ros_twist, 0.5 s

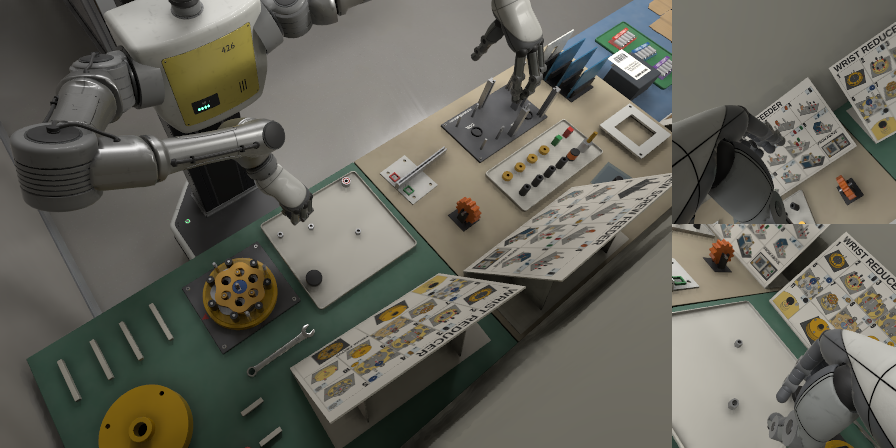R 476 -21 115, 1 -1 -100, 94 34 0, 5, tips 16 34 132, 18 64 133, 7 47 78, -11 43 70. L 591 382 405, 0 0 -100, -100 0 0, 104, tips 9 10 133, 25 -112 135, 7 -113 135, -11 -113 131. Base. Camera 915 -279 1025, -35 31 -88, 60 80 4

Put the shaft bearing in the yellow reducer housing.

right_twist: {linear: {x: -0.028, y: 0.131, z: 0.000}, angular: {x: 0.00, y: 0.01, z: 0.70}}
right_gripper: {position: 0.020}
right_thumb: {thumb_x: -0.001, thumb_y: -0.018, thumb_z: 0.005}
right_index: {index_x: -0.002, index_y: 0.019, index_z: 0.005}
right_middle: {middle_x: 0.000, middle_y: 0.002, middle_z: 0.003}
right_ring: {ring_x: 0.000, ring_y: 0.000, ring_z: 0.002}
left_twist: {linear: {x: 0.000, y: 0.000, z: 0.000}, angular: {x: 0.00, y: 0.00, z: 0.00}}
left_gripper: {position: 0.104}
left_thumb: {thumb_x: 0.000, thumb_y: 0.000, thumb_z: 0.000}
left_index: {index_x: 0.000, index_y: 0.000, index_z: 0.000}
left_middle: {middle_x: 0.000, middle_y: 0.000, middle_z: 0.000}
left_ring: {ring_x: 0.000, ring_y: 0.000, ring_z: 0.000}
cmd_vel: {linear: {x: 0.000, y: 0.000}, angular: {z: 0.000}}
